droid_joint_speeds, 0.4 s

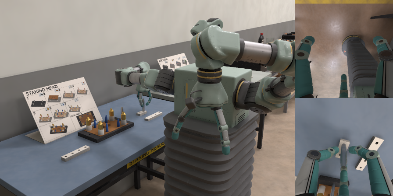R joints 126 101 55 69 62 107 -100, -308 -660 69, 0 0 -100, 20 98 0, 28, tips 0 -22 146, 19 11 146, -18 11 147. L joints 128 38 -105 88 -105 125 -54, 486 229 366, 0 0 -100, 51 -86 0, 142, tips 0 82 147, 71 -41 147, -71 -41 147. Torso joints 392. Base. Camera 1139 570 698, -74 -61 -30, -63 77 -2

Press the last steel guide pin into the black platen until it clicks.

[0.00, 0.00, 0.00, 0.00, 0.00, 0.00, 0.00, 0.92, 0.000, 0.023, -0.001, -0.019, -0.010, 0.000, 0.015, -0.009, 0.001, 0.00, 0.00, 0.00, 0.00, 0.00, 0.00, 0.00, 0.00, 0.000, 0.000, 0.000, 0.000, 0.000, 0.000, 0.000, 0.000, 0.000, 0.000, 0.000, 0.000, 0.000]
